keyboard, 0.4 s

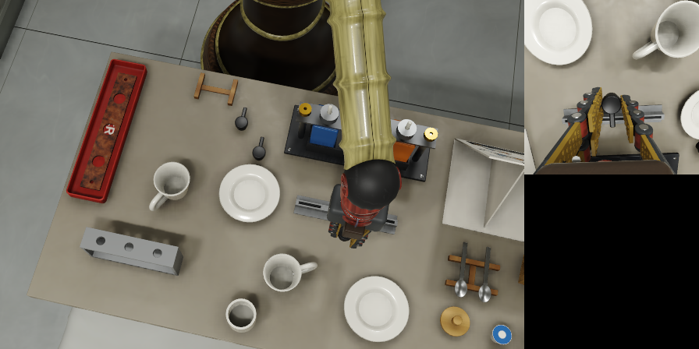R 161 1124 298, 0 100 -1, -98 0 22, 26. Camera 1221, 0 94 34, 100 0 0

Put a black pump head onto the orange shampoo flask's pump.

> d35 r53 w56 x5
